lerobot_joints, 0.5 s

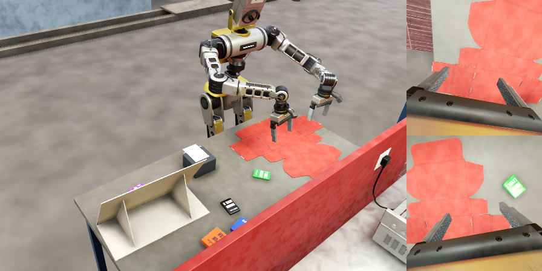R joints 82 30 -87 77 79 -77 40, 565 -141 161, 19 8 -98, 14 -99 -5, 110. L joints 62 26 -55 76 63 -100 39, 532 157 144, 1 -7 -100, -1 -100 7, 110. Torso joints 460. Base. Camera 1434 -1241 1117, -65 48 -59, 57 82 3
{"right_j1.pos": 82.4, "right_j2.pos": 30.0, "right_j3.pos": -87.0, "right_j4.pos": 77.1, "right_j5.pos": 78.8, "right_j6.pos": -77.3, "right_j7.pos": 39.9, "right_grip.pos": 100, "left_j1.pos": 62.2, "left_j2.pos": 25.7, "left_j3.pos": -55.0, "left_j4.pos": 76.1, "left_j5.pos": 62.6, "left_j6.pos": -100.0, "left_j7.pos": 39.0, "left_grip.pos": 100, "t1.pos": 459.7, "forward.pos": 0.0, "left.pos": 0.0, "turn_left.pos": 0.0}

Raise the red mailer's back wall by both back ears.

{"right_j1.pos": 80.2, "right_j2.pos": 29.3, "right_j3.pos": -86.2, "right_j4.pos": 76.0, "right_j5.pos": 84.5, "right_j6.pos": -84.2, "right_j7.pos": 47.0, "right_grip.pos": 100, "left_j1.pos": 62.4, "left_j2.pos": 25.5, "left_j3.pos": -55.1, "left_j4.pos": 75.6, "left_j5.pos": 62.9, "left_j6.pos": -100.6, "left_j7.pos": 39.0, "left_grip.pos": 100, "t1.pos": 459.6, "forward.pos": 0.0, "left.pos": 0.0, "turn_left.pos": 0.0}
